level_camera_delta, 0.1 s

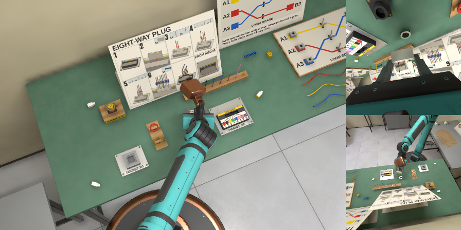R 92 1284 528, 0 73 69, -100 0 1, 56. Camera 1392, 0 93 37, 100 0 0

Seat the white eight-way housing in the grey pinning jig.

R553503512500482499492
